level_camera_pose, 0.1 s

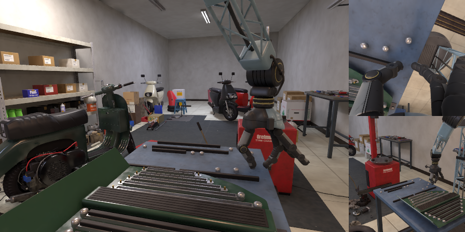R 267 270 628, 0 100 0, 100 0 -1, 21, tips 0 -23 176, 30 123 159, 0 21 178, -30 124 158. Camera 1142, 0 18 98, 100 2 0
R567568407500600500600500499021t500500500i500500500m500500500r500500500

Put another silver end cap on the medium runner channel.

R567568408500600500600500499021i500502498r500501499
